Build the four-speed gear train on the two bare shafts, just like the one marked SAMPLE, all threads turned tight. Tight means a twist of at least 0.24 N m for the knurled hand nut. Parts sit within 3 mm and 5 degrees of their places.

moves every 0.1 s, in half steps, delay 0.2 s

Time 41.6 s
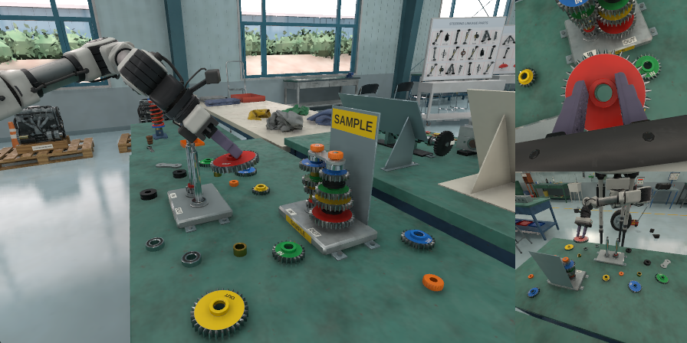C520 R487542399567571521529500404032e397491458

R425468590501498498500e370498540
R423478589e364508533
R421488588e361516526
R431498577e374522518
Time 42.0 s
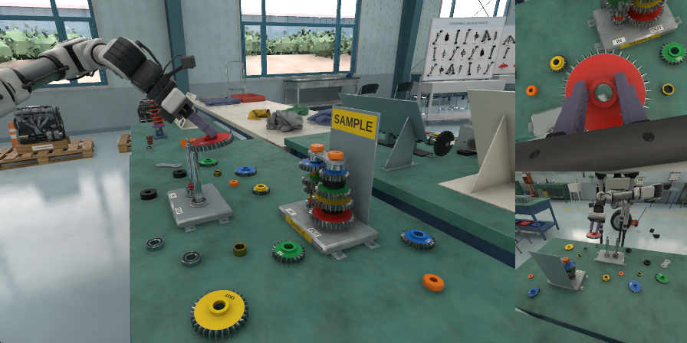C520 R472536417567571521530500405032e372489468

R446508559e405524508
R468510535501500498500e442516502
R486504516e473506499
Re492500499
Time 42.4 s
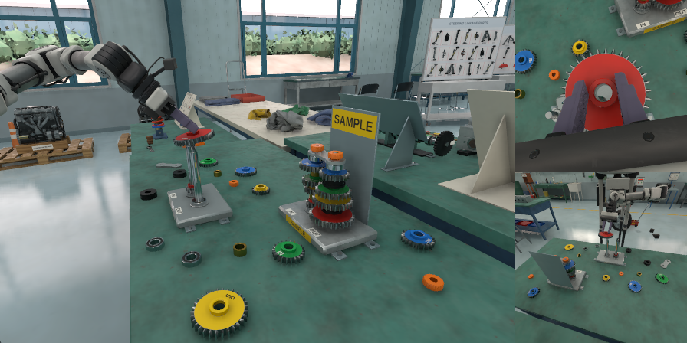C520 R460538432567571521530500405032e348493472

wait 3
R498494499501500498500
hold
R496494499
hold
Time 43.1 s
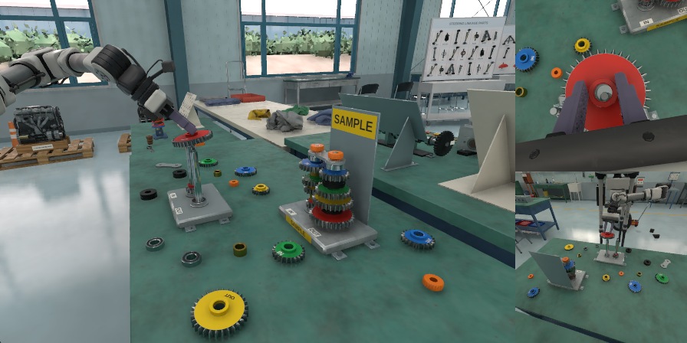C520 R459538433567571521530500405032e345494472

hold
hold
R498512499501506498500
R497528501501510498500
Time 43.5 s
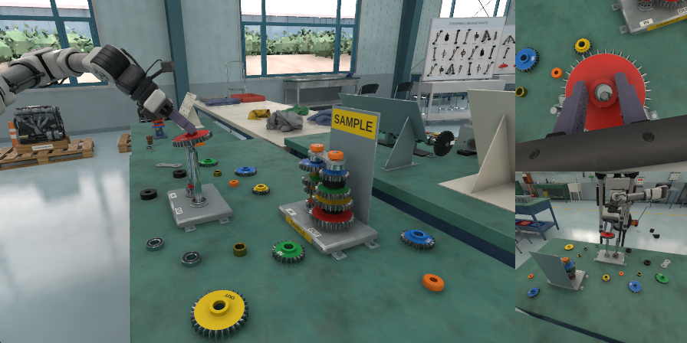C520 R459538433567571521530500405032e344494472

R496540501
R496540499500504500500
R497546497
R498556499
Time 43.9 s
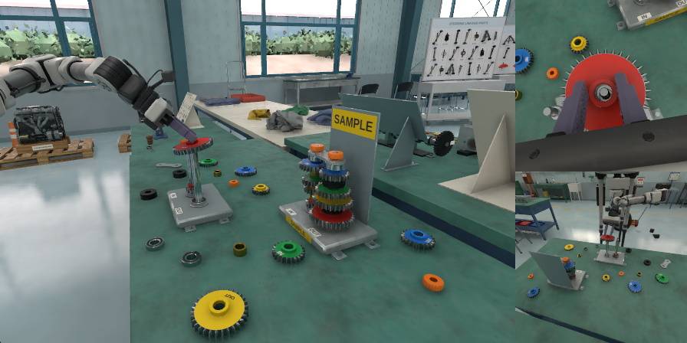C520 R458544433568570519526500403032e343499473

R498580499e506550507
R496598499e509558505
R496600499
R497592497
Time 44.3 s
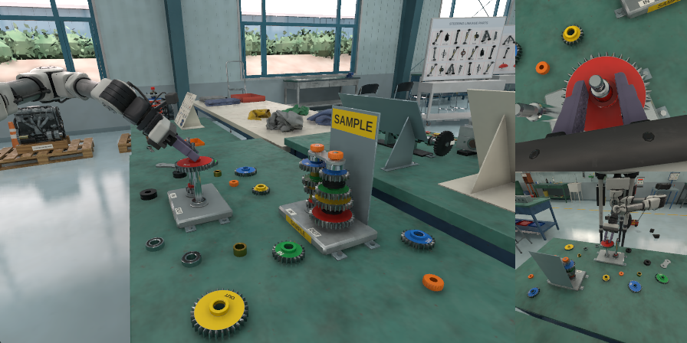C520 R459559433568571518525500403032e344507474

R497572497e504552499
R497548497e503532499
R498532499498500499500e499522497
R498526499e499522497
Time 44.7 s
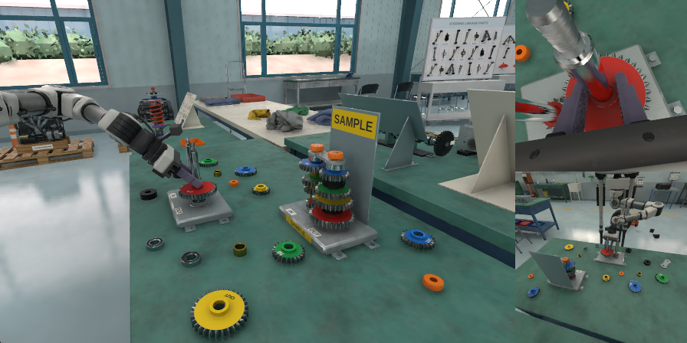C520 R459577433568571518525501403032e345520475

R498526499e498514499
hold
R498520499
hold
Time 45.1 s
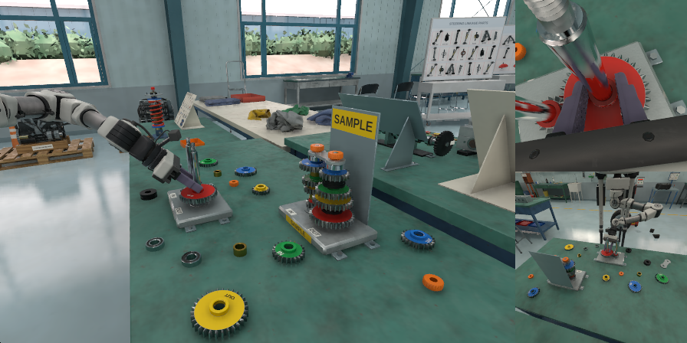C520 R458579433570569518525500403032e344524475

R501518498
R498506499
R498498499496498505500
R498496499497492503500
R498498499497488501500
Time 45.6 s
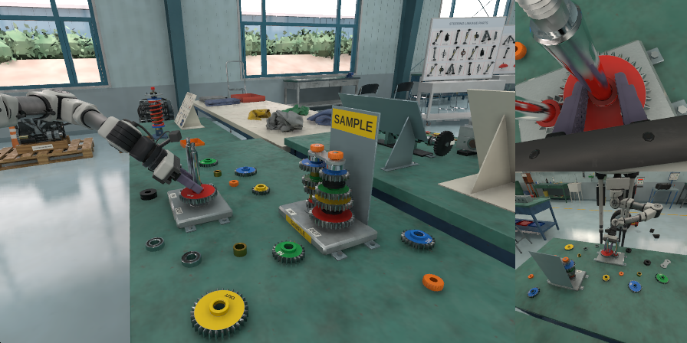C520 R458580433570569519525501403032e345524475

R498506499498488499500
R498514499
R498516499
hold
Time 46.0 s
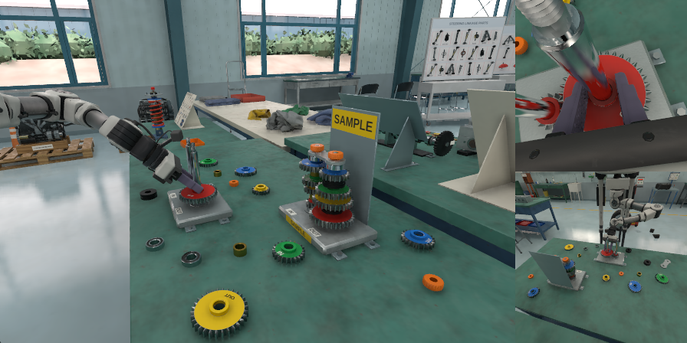C520 R458580433568570522530501405032e347525475

hold
R498506499
R498496499496502505500
R499494497497512503500
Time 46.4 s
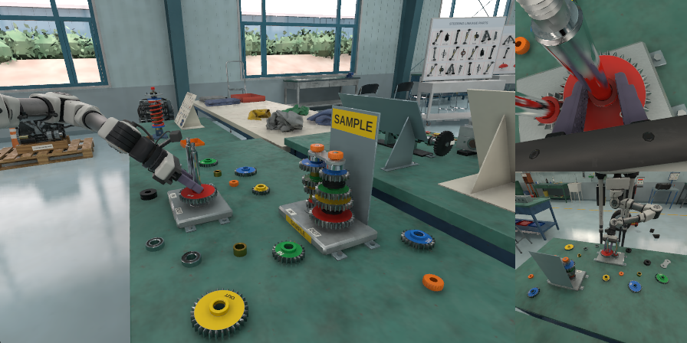C520 R458580433569569523531501405032e347526475

R499494497498522499500e472470500
R499504497501520498500
R499514497
R499518497
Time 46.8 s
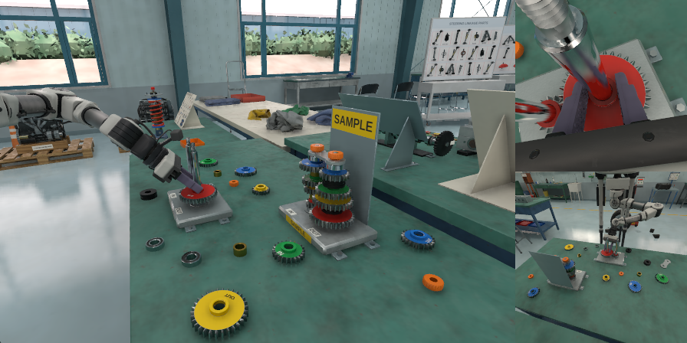C520 R458580433569571516522500402032e345522475

hold
hold
R498504499497500503500
R498494499497494503500
R498492499497480503500
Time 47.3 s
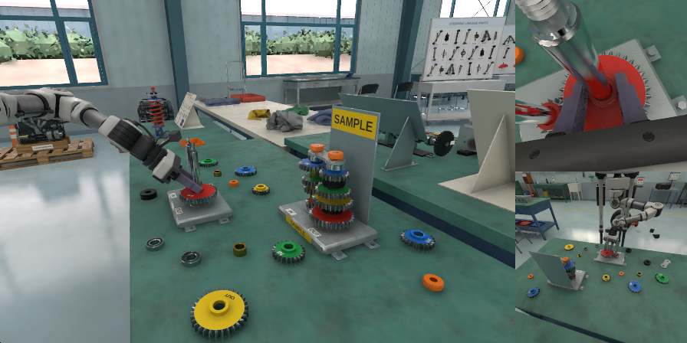C520 R458580433570569515520501402032e344522475

R499494502497470501500
R500506500498476499500
R500514500499488497500
R498512499e503512497
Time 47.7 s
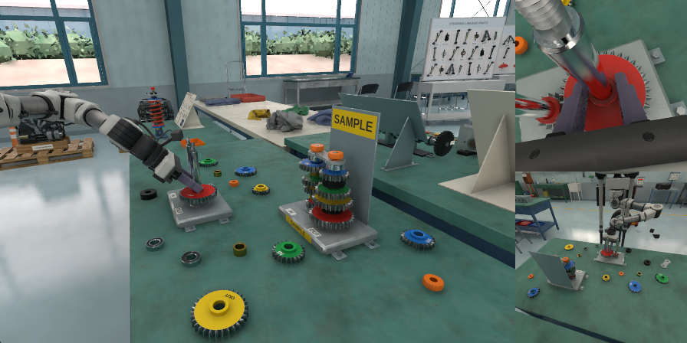C520 R458580433566571523532501405032e348525475

Re500500500
hold
hold
R501498498501500498536
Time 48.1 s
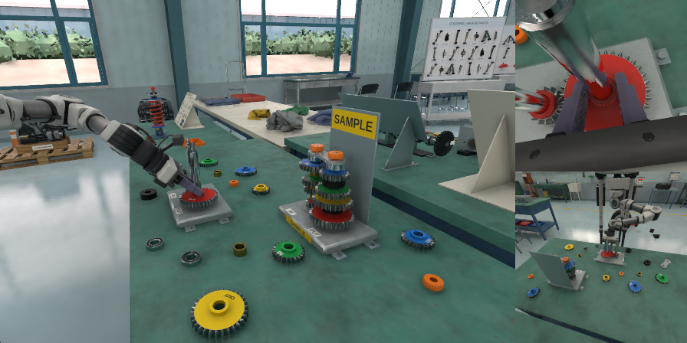C520 R458582433565571526537500407032e350528475

hold
hold
hold
hold
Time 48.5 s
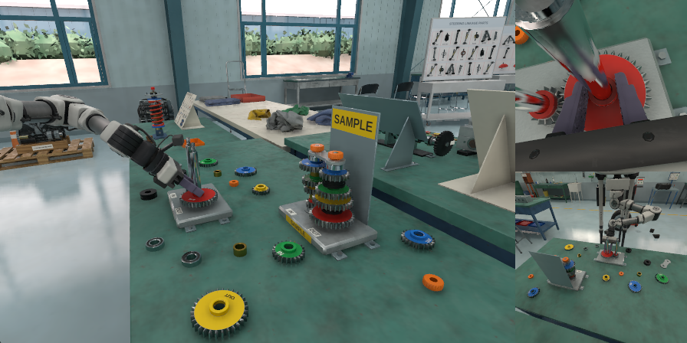C520 R458582433566571526537500407032e350528475

hold
R499502502
hold
hold
